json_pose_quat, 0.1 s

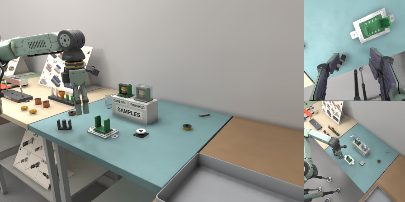R 530 -19 100, 0 -1 -100, -40 -92 0, 68. Base. Camera 33 -707 397, 77 55 -32, 58 -81 0
{"arm": {"position": [0.530, -0.019, 0.100], "rotation": [0.003, 0.979, -0.205, 0.003], "gripper": 0.068}, "base": [0.000, 0.000, 0.000]}

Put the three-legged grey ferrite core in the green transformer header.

{"arm": {"position": [0.515, 0.012, 0.096], "rotation": [0.003, 0.961, -0.277, 0.002]}}
